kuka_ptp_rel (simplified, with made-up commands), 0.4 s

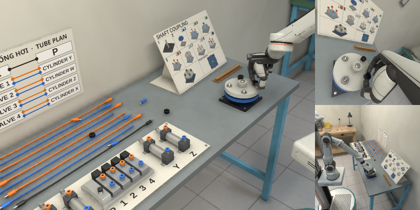R joints -10 0 136 -67 26 80, 535 31 78, 0 0 -100, 92 -40 0, 15, tips 24 40 155, 27 90 156, 9 63 99, -14 59 88, -31 57 79. Torso joints 516. Base. Camera -410 1036 880, 73 -39 -56, -50 -87 -4

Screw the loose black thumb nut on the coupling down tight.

GRIP(4.7)
SET_thumb({thumb_x -11.5, thumb_y 8.4, thumb_z -1.0})
SET_index({index_x 10.9, index_y -7.9, index_z -0.9})
